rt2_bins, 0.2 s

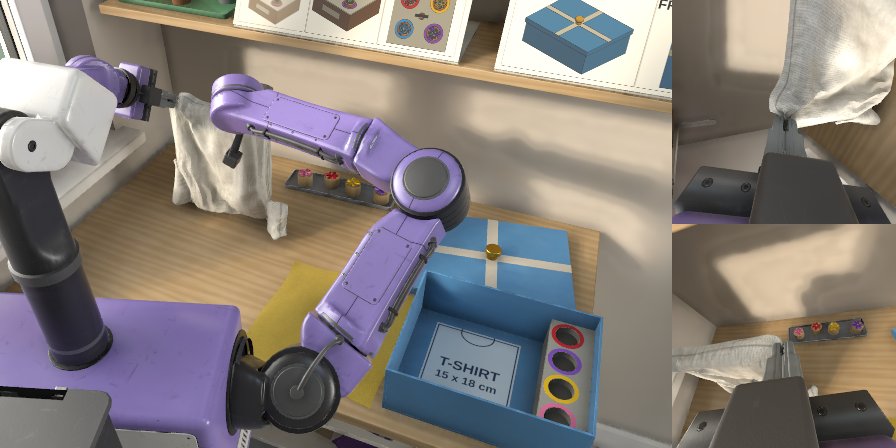R 612 -130 281, 83 -8 -55, -16 -98 -10, 3. L 682 89 267, 78 -29 -56, -54 17 -83, 4. Base. Camera -364 -311 841, 77 4 -64, 7 -100 1

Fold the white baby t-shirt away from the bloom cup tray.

0 114 131 116 131 138 128 241 114 133 116 131 136 128 238 128 128 128
